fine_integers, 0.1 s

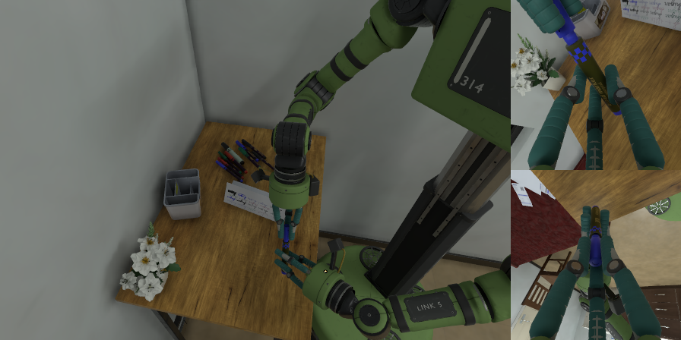R 411 -133 202, 17 26 -95, -70 -64 -31, 14. L 430 -117 130, 20 -95 -23, -96 -15 -22, 23. Camera 664 133 799, -37 -57 -73, -84 55 -1
41116,-13293,20216,-25934,11192,-742,1381,43013,-11685,13031,14403,-14610,13646,2306

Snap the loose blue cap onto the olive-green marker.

41334,-12956,19017,-25931,11188,-708,0,43080,-11693,13034,14439,-14588,13636,138
